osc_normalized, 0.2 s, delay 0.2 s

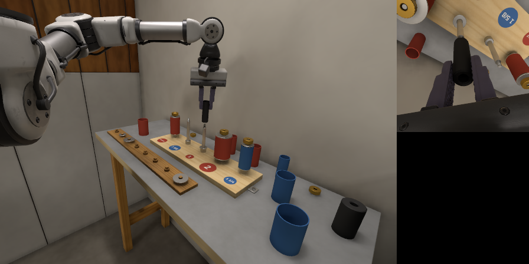R 714 -118 195, 16 8 -98, -42 91 0, 22. Base. Camera 137 -335 327, 86 36 -35, 40 -92 4

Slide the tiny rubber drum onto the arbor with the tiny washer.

[0.009, 0.001, -0.028, 0.000, 0.000, 0.000, 0.71, 0.000, 0.000, 0.000]
